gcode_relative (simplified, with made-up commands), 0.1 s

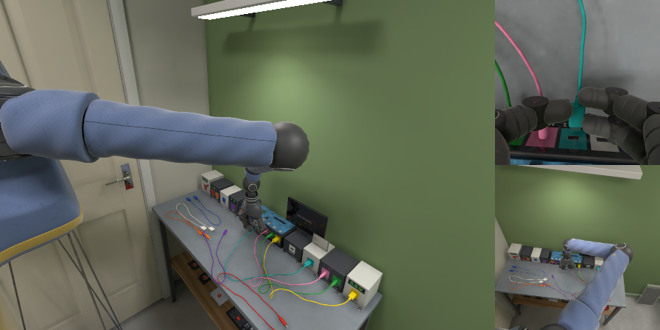R 772 -290 47, 9 -1 -100, 12 99 0, 6, tips 0 -16 159, 15 10 161, -15 16 160. Base. Camera 37 -882 814, 69 60 -41, 66 -75 1

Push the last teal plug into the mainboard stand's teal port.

G91 G1 X2.9 Y-0.1 Z-0.7 A-0.1 B-0.4 C-0.2 S0.3
